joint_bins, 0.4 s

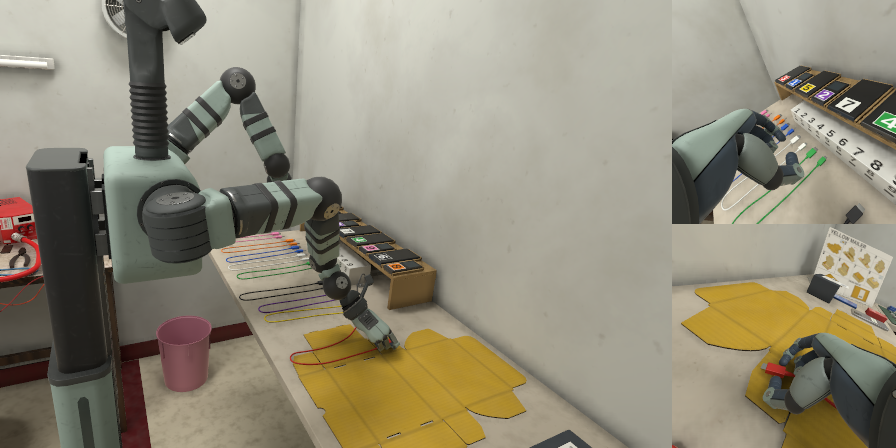R joints 97 -12 24 81 63 11 99, 559 -175 3, 49 3 -87, 13 -99 3, 11, tips 15 22 90, 18 52 92, 5 38 52, -9 36 47. L joints 139 6 22 124 56 11 95, 507 266 193, 49 -9 -87, -18 -98 0, 11, tips 15 -23 90, 14 -56 92, 6 -37 62, -8 -34 55. Torso joints 748. Base. Camera -21 -931 647, 45 83 -33, 89 -45 8

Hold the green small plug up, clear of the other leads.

131 129 129 131 129 127 128 28 127 131 128 126 130 127 128 127 134 128 126 134 128 128 128 128 128 128 128 36 128 128 128 128 128 128 128 128 128 128 128 128 128 128 128 128
